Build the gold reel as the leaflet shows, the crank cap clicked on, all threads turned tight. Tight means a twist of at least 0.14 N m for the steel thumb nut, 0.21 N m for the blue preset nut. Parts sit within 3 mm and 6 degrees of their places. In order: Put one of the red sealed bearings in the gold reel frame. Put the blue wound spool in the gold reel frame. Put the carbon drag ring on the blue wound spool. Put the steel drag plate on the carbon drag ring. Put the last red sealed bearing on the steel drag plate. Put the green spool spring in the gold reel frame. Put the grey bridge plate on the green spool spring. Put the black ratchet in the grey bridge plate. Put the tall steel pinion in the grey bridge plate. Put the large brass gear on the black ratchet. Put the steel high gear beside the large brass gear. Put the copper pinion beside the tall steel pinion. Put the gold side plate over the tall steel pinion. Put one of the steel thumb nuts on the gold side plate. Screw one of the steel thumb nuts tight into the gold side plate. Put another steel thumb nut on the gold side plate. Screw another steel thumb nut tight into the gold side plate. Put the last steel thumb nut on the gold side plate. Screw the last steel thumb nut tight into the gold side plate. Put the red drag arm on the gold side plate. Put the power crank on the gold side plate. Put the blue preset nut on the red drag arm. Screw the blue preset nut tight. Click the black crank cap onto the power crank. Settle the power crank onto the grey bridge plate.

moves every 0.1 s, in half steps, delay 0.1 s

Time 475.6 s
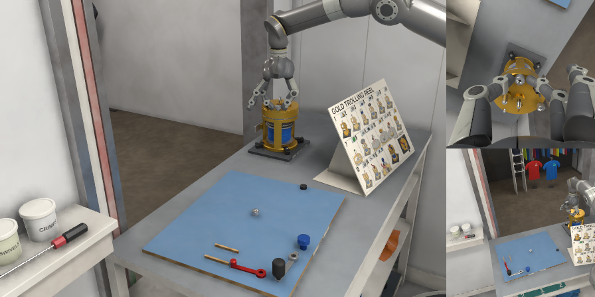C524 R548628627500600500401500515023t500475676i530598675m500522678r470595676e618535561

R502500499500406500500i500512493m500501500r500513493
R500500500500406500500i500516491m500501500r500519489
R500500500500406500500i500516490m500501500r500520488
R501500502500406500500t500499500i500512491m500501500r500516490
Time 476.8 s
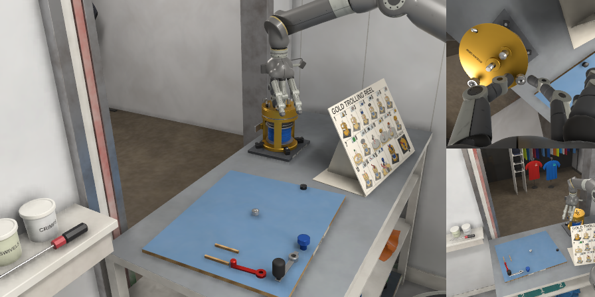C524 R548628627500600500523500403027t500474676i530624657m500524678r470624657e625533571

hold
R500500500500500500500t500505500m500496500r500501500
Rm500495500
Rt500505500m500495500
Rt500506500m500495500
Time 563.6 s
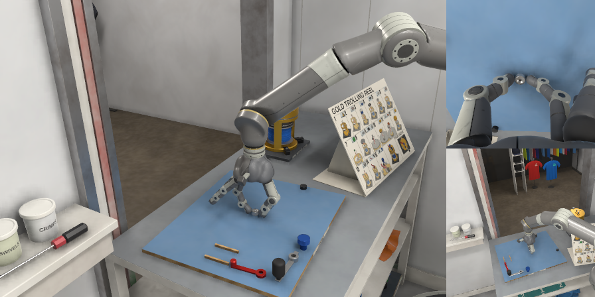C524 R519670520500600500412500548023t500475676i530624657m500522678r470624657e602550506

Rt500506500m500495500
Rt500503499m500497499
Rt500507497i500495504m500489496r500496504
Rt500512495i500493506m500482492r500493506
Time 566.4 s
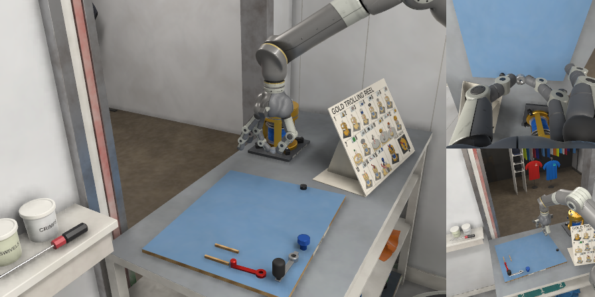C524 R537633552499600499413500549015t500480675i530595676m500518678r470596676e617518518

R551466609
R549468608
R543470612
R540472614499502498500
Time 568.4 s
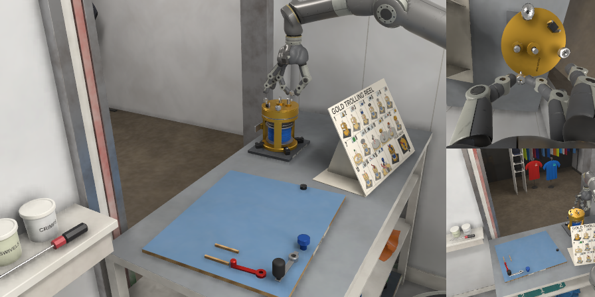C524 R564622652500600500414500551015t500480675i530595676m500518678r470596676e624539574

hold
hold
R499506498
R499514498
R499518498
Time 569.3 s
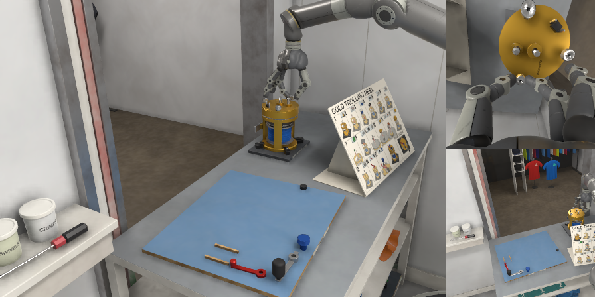C524 R564627651500600500414500551015t500480675i530595676m500518678r470596676e624540574

R500504500500508500500
R499500498500544500500
R499502498500580500500
R500502500500596500500
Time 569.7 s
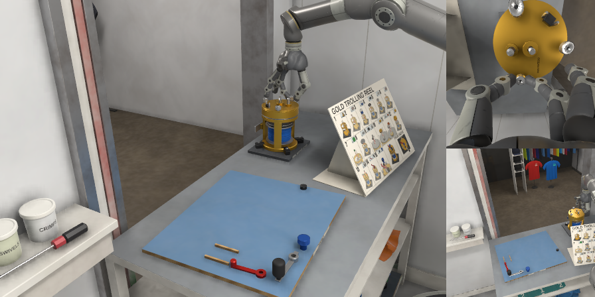C524 R564627652500600500428500570015t500479675i530595676m500518678r470596676e623541574

R500500500500600500500
R500500500498600501500
R500502500498598501500e485516490
R500502500500598500500
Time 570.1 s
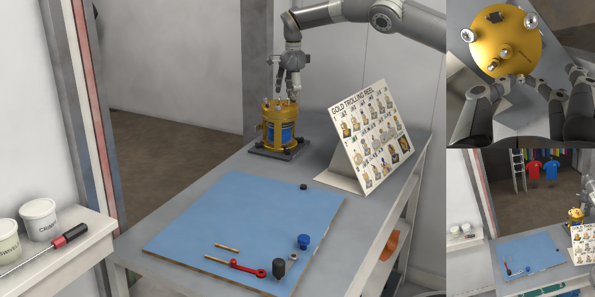C524 R564627652500600500496500600015t500479675i530595676m500518678r470596676e621543572

R500500500500600500500
R500500500500600500500
R500500500500598500500
R500500500500598500500
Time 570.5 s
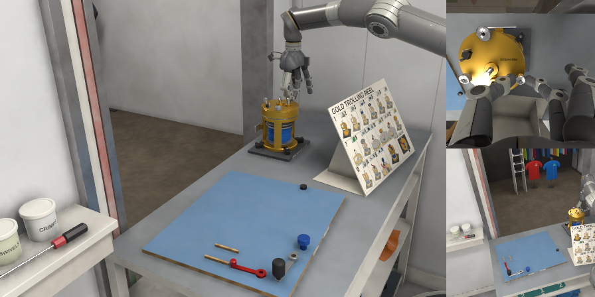C524 R564627652500600500566500575015t500479675i530595676m500518678r470596676e618546570

R502500499500600500500
R502500499500600500500
R502500499500598500500
R502500499500598500500e486520492
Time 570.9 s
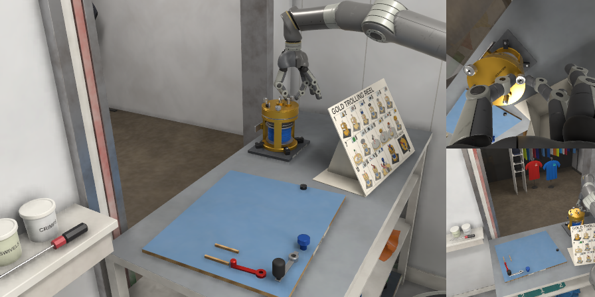C524 R564627652500600500600500508015t500479675i530595676m500518677r470596676e615548568

R502502499500592500500
R502500499500556500500
R502500499500520500500
hold
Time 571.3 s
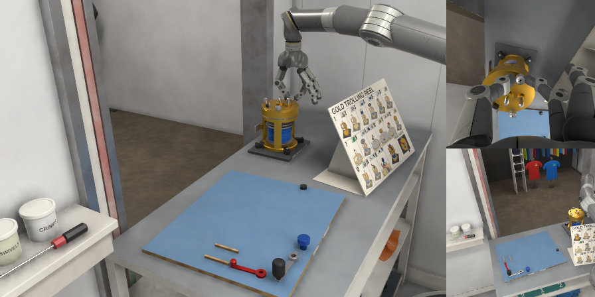C524 R564627652500600500590500456015t500479675i530595676m500518677r470596676e613552566

R500500500500498500500
hold
hold
R502500499500498500500t500509497m500484494r500499500
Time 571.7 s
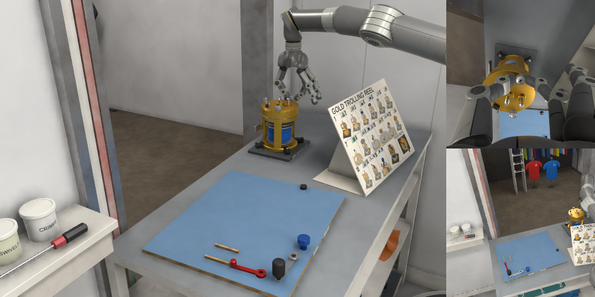C524 R564627652500600500590500456015t500479675i530595676m500518677r470596676e613552566

R502500499500492500500t500503499m500494498
R500500500500478500500t500499500m500501500r500501500
R500502500500462500500t500498500m500502500r500501500
R500502500500434500500t500497500m500503500
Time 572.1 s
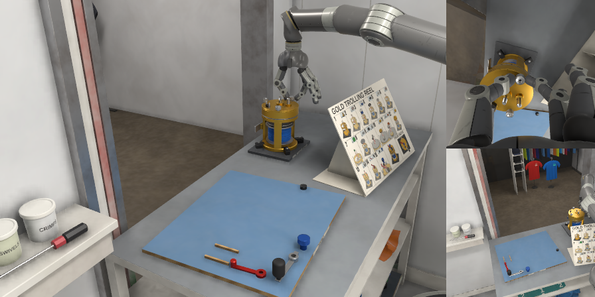C524 R564627652500600500594500467018t500477676i530595676m500519678r470596676e614551567

R500500500500410500500m500503500
R500498500500400500500i500502499m500503500r500502499
R502498499500398500500i500510495r500509495
R500500500498398501500t500499500i500519490r500517490
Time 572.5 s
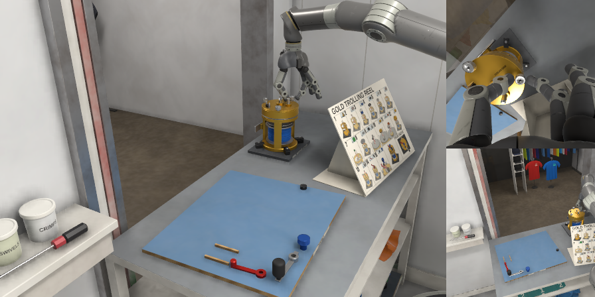C524 R564628652501600500594499533024t500475676i530596675m500523678r470597675e616548568

R500500500498396501500i500518490m500501500r500519488
R501500502500398500500i500515490r500517488e509490507
R500498500500398500500i500511491r500512491
R499500498500398500500i500508493
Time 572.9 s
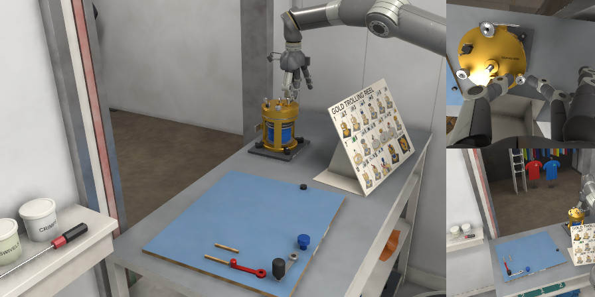C524 R564628652500600500542500591026t500474676i530617663m500524678r470618662e618545570

R500500500500398500500i500505496r500504497
R500498500500398500500i500503498r500502498
R500498500500406500500
R500500500500442500500
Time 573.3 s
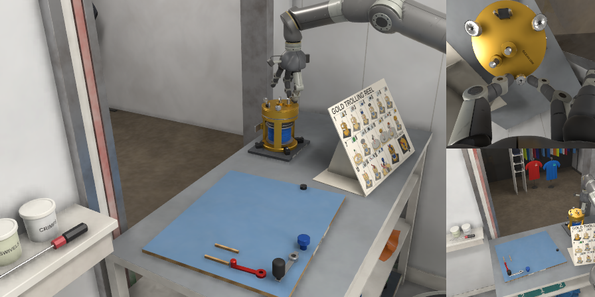C524 R564627652500600500466500594026t500474676i530625657m500524678r470623658e621542572

R503500501500480500500
Rr500503497
Rr500503497
Rr500503497
Rr500503497
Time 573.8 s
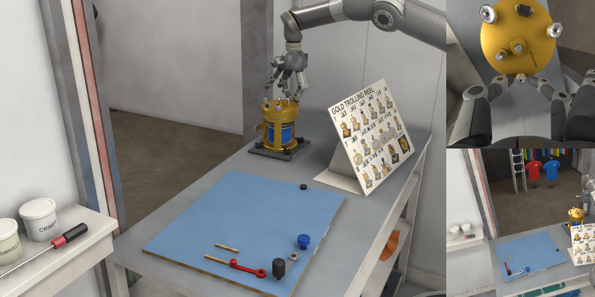C524 R564627652500600500450500587026t500474676i530624657m500524678r470619662e622541573

Rt500505500m500496500r500506495
hold
Rt500505500m500496500
Rt500505500m500501500r500503497
Rt500502499m500498499
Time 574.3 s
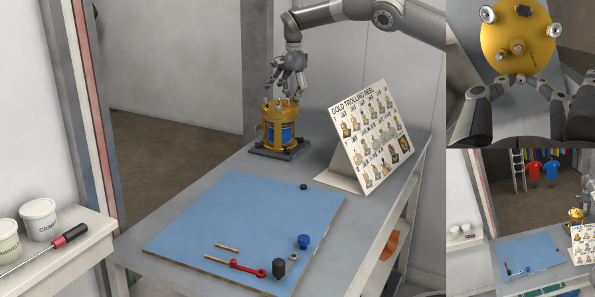C524 R564627652500600500450500587019t500478676i530624657m500521678r470623658e622541573

Rt500504498i500498502m500492497r500499501
Rt500507497i500494505m500487496r500495504
Ri500491508r500492506
R500500500500512500500t500508497i500492507m500488496r500492507
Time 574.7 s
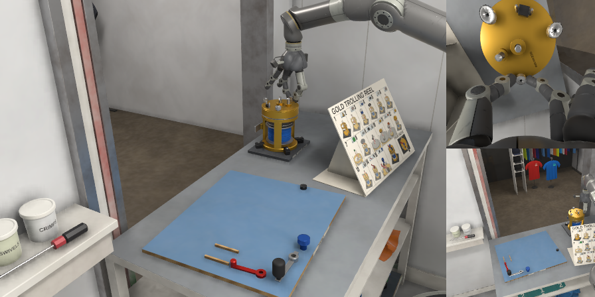C524 R564628652500600500450500587017t500479676i530622659m500520677r470621660e622541573

R498500501500534500500i500492506r500492506
R498500501500562500500i500492505r500492505
R500500500500586500500r500492505
R500500500500598500500i500499500r500492505e486514488
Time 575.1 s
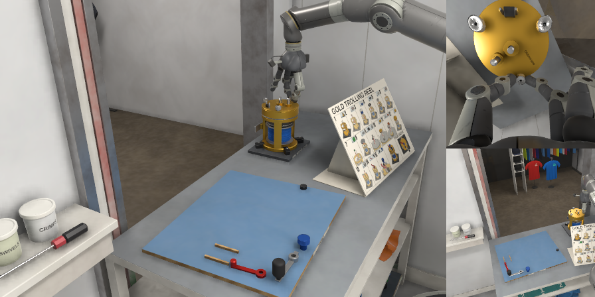C524 R564628652500600500475500597016t500479676i530609670m500519677r470610668e621543573

R500500500500600500500r500492504
R500498500500602500500
R500500500500604500500r500496502
R500500500500606500500r500495502
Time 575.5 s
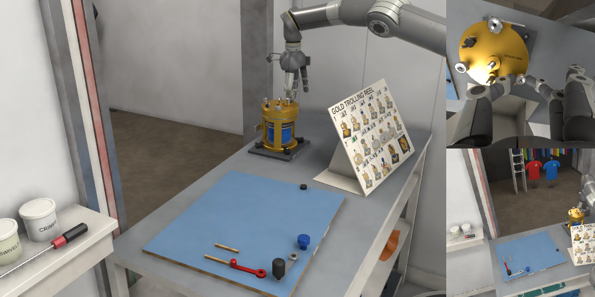C524 R564628652500600500549500587016t500479676i530602674m500519677r470600674e618545570

R500498500500608500500
R500500500500606500500
R501500502500604500500e487518487
R500498500500602500500
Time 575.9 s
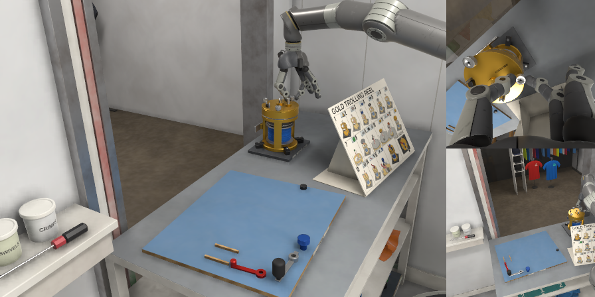C524 R564628652500600499597500524016t500479676i530602674m500519677r470595676e616548569

R500500500502602499500
R502498499502602499500
R502500499500602500500
R500500500500602500500
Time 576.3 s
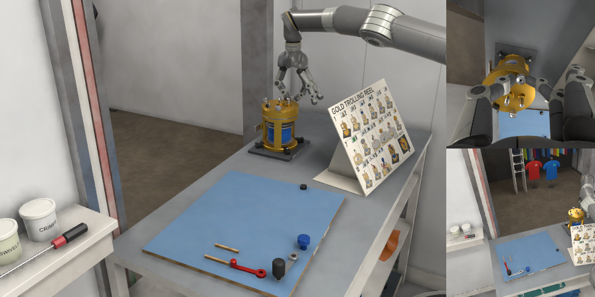C524 R564627652500600500585500448016t500479676i530602674m500519677r470595676e613552566

R500498500500602500500
R502500499500596500500
R502498499500562500500e492516495
R502498499500522500500
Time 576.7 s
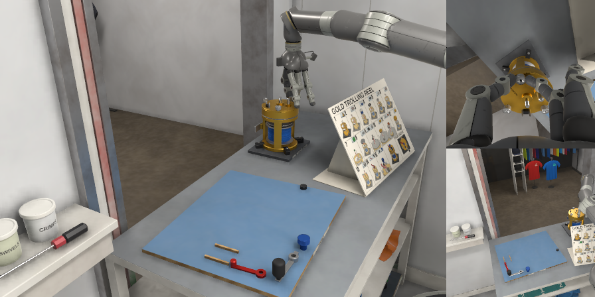C524 R564628652500600500525500403016t500479676i530602674m500519677r470595676e611556565

hold
hold
R500500500500498500500t500505498i500503498m500494498
R500498500500494500500t500501500i500501500m500499500
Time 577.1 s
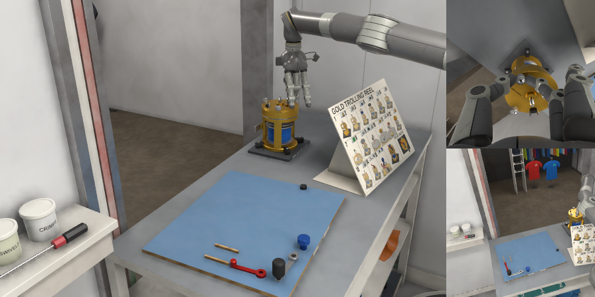C524 R564628652500600500516500401016t500479676i530602674m500519677r470595676e611557565

R502498499500480500500t500499500m500501500
R502500499500460500500t500497500i500501499m500502500
R500500500500432500500t500497500m500503500
R500500500500410500500i500498501
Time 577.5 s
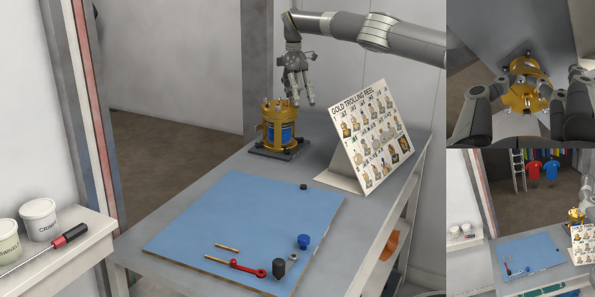C524 R564627652500600500538500407021t500477676i530602674m500521678r470595676e611556565

R500500500500400500500t500498500i500505497r500505497
R500498500500396500500i500513492r500515492
R500498500500396500500i500517488m500501500r500520488
R500498500500398500500t500499500i500515488r500516490
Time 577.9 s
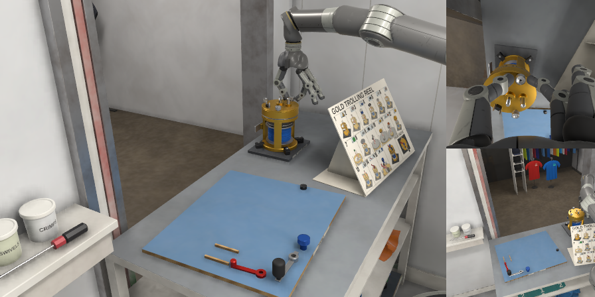C524 R564627652500600500592500460025t500475676i530610669m500523678r470605671e613552567

R500500500500398500500i500510492r500512491
R501500502500398500500i500507494r500509494e509488507
R500500500498398501500r500507495
R499500498498398501500i500502498r500504497
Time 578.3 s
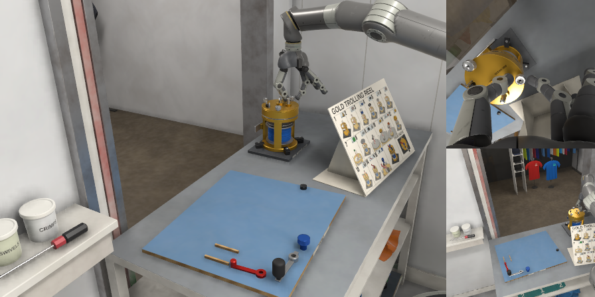C524 R564628652500600500593500537026t500474676i530623659m500524678r470622659e616548568

R500498500500396500500
R502500499500396500500i500501499r500502498
R500498500500398500500
R501500502500398500500
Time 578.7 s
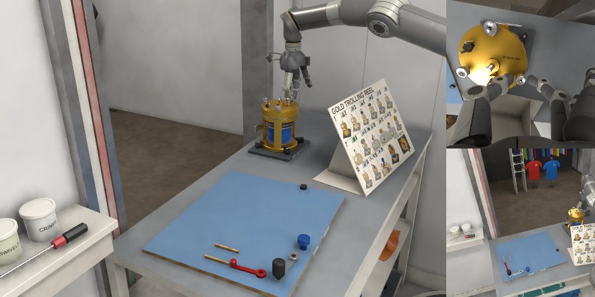C524 R564628652500600500539500592026t500474676i530624657m500524678r470624658e618545571

R500500500500398500500r500502498
R500500500500398500500e509492507
R499498498498410501500r500503497
R500500500498450501500
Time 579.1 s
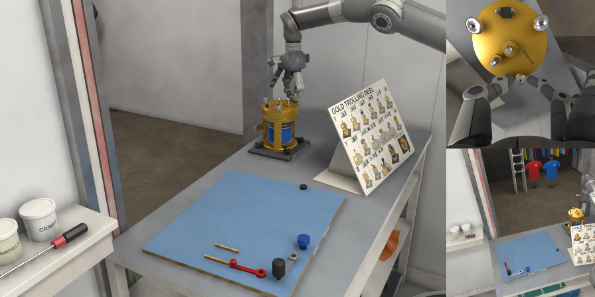C524 R564627652500600500463500593026t500474676i530624657m500524678r470623659e621543573

hold
hold
hold
Rt500506500m500495500r500502498
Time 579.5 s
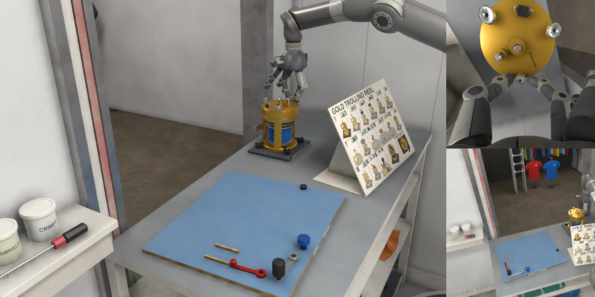C524 R564627652500600499450500587026t500474676i530624657m500524678r470622659e622542574

hold
hold
Rt500500499m500495500
R500500500t500503499i500499501m500496499
Rt500507498i500495505m500492497r500500499
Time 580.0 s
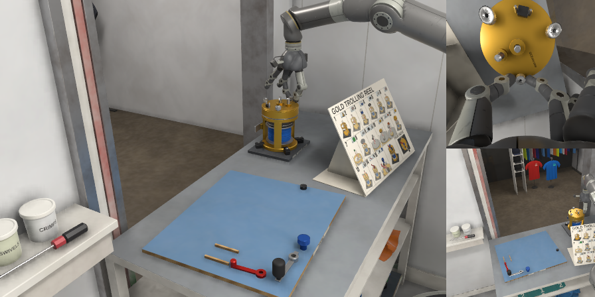C524 R564627652500600499451500587019t500477676i530624657m500520679r470621660e622542574

Rt500510497i500493506m500488495r500495504
Ri500493506r500493506
R500500500500506500500t500509497i500492506m500488495r500494505
R500500500500528500500i500492506r500495503
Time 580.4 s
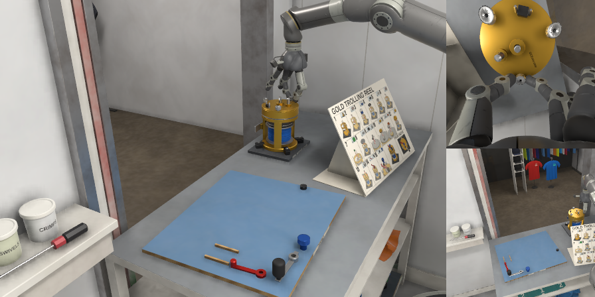C524 R564628652500600499451500587017t500478676i530617663m500519678r470614666e622542574

R500500500502552499500i500492506r500496503
R500500500502578499500i500492505m500488496r500498501
R502498499500596500500i500493504
R502498499500600500500
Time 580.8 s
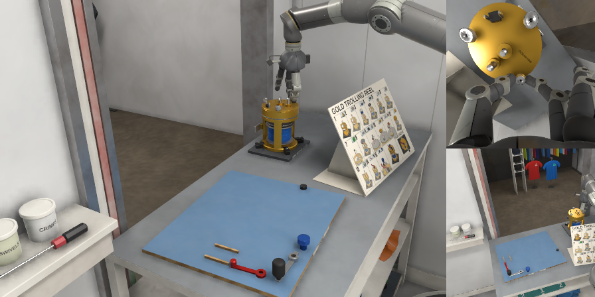C524 R564628652500600500496500600016t500479676i530607670m500519678r470607671e620543572

R500500500500602500500i500494503r500497502
R500500500500604500500i500494503r500495503
R500500500500606500500i500494503e486516485
R500500500500608500500i500495502r500498501
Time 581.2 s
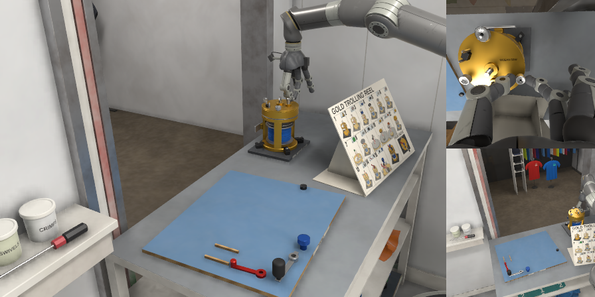C524 R564628652500600500569500573016t500479676i530600674m500519678r470604672e618546570

R500498500500606500500i500496502r500498501
R500500500500604500500
R502500499500602500500
R502498499500602500500i500498500r500498501
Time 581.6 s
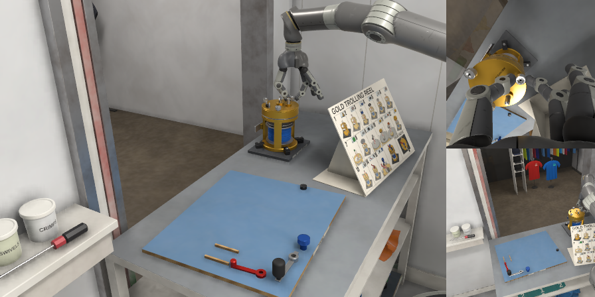C524 R564628652500600500600500500016t500479676i530596676m500519678r470602673e615549568

R500500500500602500500
R500500500500602500500e487524489
R502498499502602499500
R500498500500602500500
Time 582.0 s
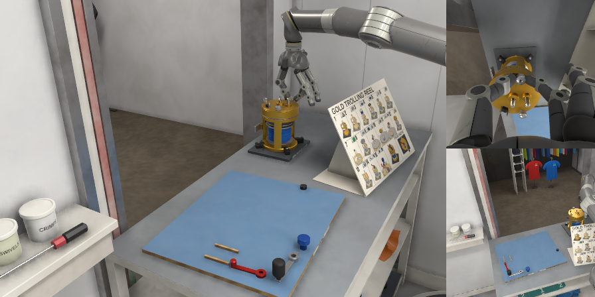C524 R564628652500600500571500430016t500479676i530594676m500519678r470601674e613553566

R502500499500602500500r500498501
R502500499500574500500
R500500500500532500500
hold
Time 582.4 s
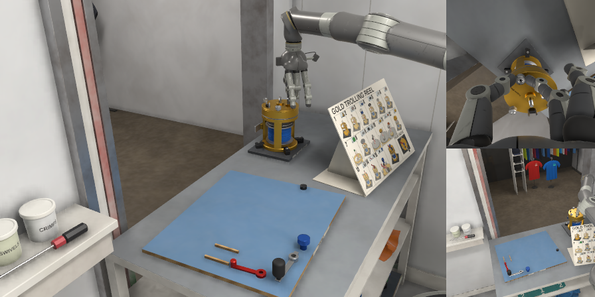C524 R564628652500600500516500401016t500479676i530594676m500519678r470599675e611557564

hold
R500498500500496500500t500506498m500491497
R500498500500492500500t500502499m500497499
R502498499500480500500t500499500m500501500
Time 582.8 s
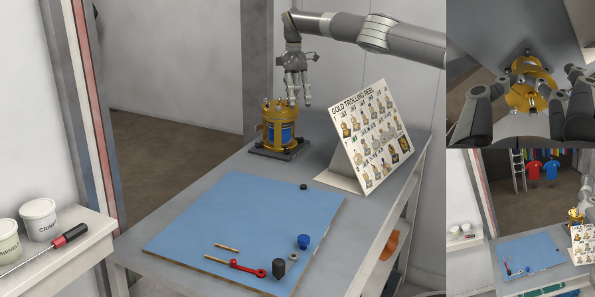C524 R564628652500600500517500401017t500479676i530594676m500519678r470599675e611557565

R502500499500462500500t500498500m500502500
R500500500500434500500t500497500m500503500
R500500500500410500500t500497500m500503500
R500498500500398500500t500497500i500504498r500503498
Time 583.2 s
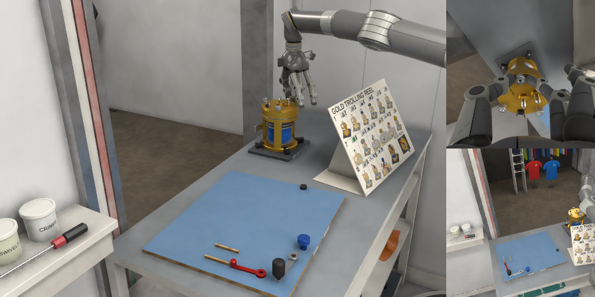C524 R564628652500600500553500415022t500476676i530594676m500522678r470599675e612555565

R500498500500398500500i500514493r500514491
R500500500500398500500i500522487m500501500r500519487e508488505
R500500500500396500500i500520488r500516489
R500500500500396500500r500512491
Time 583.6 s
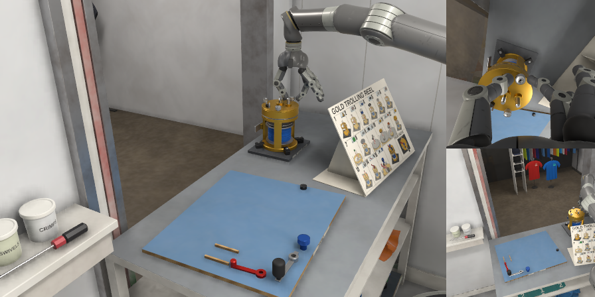C524 R564628652500600500598500479027t500473676i530611667m500524678r470614665e614551567

R500498500500398500500i500508494r500508494
R503500501500398500500i500506495r500505496
R500500500500398500500i500505496
R500500500500398500500r500501499
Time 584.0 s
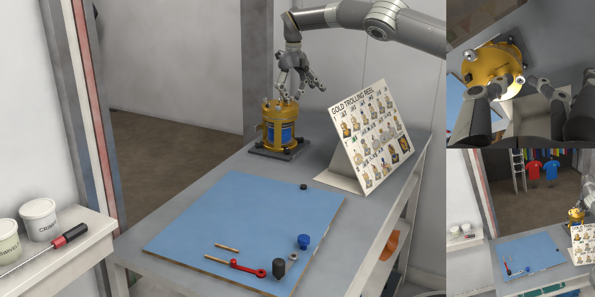C524 R564628652500600500584500555027t500473676i530622659m500524678r470624658e616547569

R500500500500398500500
R500498500500398500500
R500498500500398500500e510490508
R500500500498398501500
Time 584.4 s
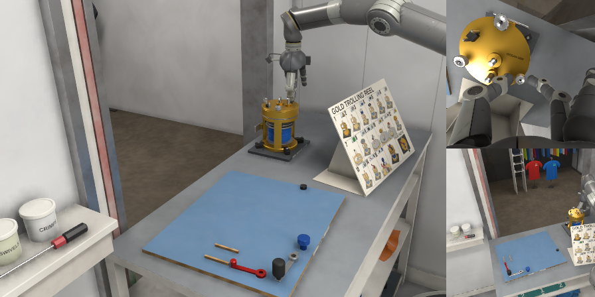C524 R564627652500600500520500598027t500473676i530624657m500524678r470625657e619544571

R500500500500396500500
R503500501500410500500
R501498497500450500500
hold
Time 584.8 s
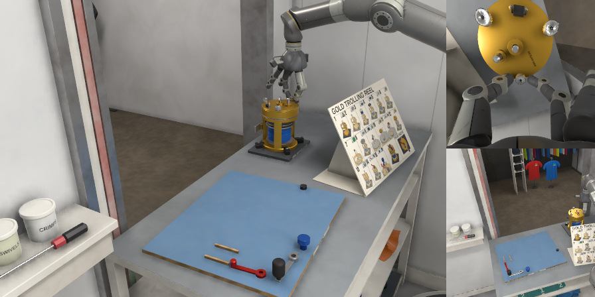C524 R564628652500600500452500588027t500473676i530624657m500524678r470625657e622542573

hold
hold
Rt500506500m500494500
hold
R500500500t500506500m500494500
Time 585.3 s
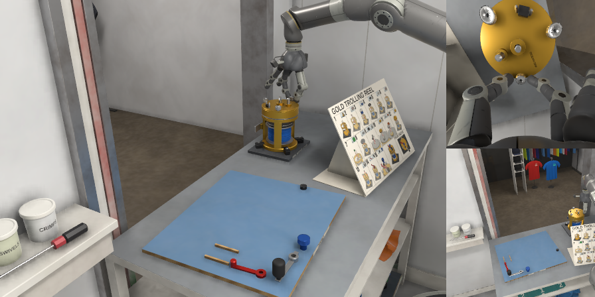C524 R564627652500600500451500587025t500474676i530624657m500523678r470625657e622541573

Rt500506500m500499500
Rt500502499m500496498
Rt500505498i500497503m500491497r500496503
Rt500507497i500493506m500486495r500493506
Rt500508497i500493506m500486495r500493506
